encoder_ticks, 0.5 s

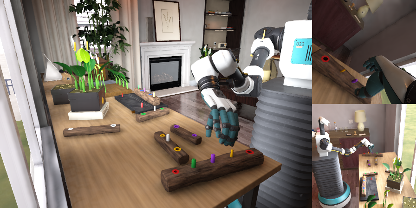R joints 55 -9 70 30 -84 -62, 688 -35 117, 33 9 -94, 33 92 20, 72, tips 15 3 124, 21 90 126, 4 90 125, -12 90 122, -27 93 108. Torso joints 283. Base. Camera 1140 209 383, -63 -71 -32, -74 67 -2
2678,1943,2850,2392,1091,1341,72,15,3,124,21,90,126,4,90,125,-12,90,122,-27,93,108,283,0,0,2048

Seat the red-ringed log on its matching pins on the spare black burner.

2678,1943,2851,2392,1091,1341,73,15,3,124,21,90,125,4,91,125,-12,90,122,-27,93,108,283,8,18,2037
